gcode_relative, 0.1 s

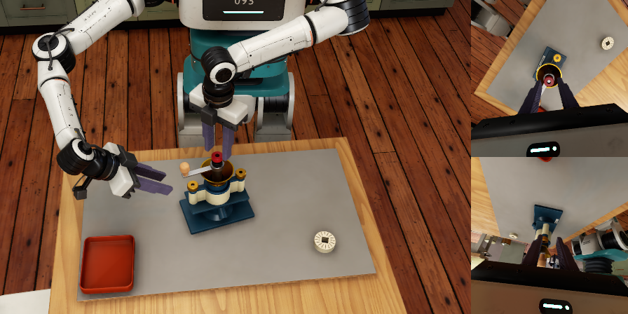R 479 -204 176, -28 65 -70, -92 -39 1, 36. L 445 -69 258, 0 1 -100, 60 80 0, 41. Base. Camera 1342 -95 1254, -66 5 -75, 4 100 3

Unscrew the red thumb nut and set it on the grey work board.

T1 G91 G1 X1.1 Y1.1 Z-2.9 A1.3 B0.4 C-1.6 S36.2
